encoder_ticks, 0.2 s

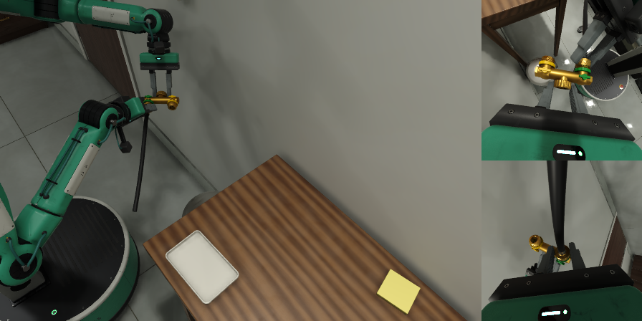R joints -13 18 -17 130 13 -58 -40, 476 -146 121, 73 34 -59, -67 52 -53, 31. L joints 58 7 -70 73 -96 83 -69, 548 -112 125, -34 -39 -86, -79 61 3, 33. Torso joints 705. Camera 183 -947 891, 39 48 -78, 77 -63 0
1900,2249,1856,3527,2191,1391,1593,31,2703,2125,1246,2873,960,2996,1260,33,705

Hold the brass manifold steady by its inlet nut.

1920,2256,1871,3525,2259,1347,1616,17,2702,2126,1247,2876,958,2993,1261,17,705
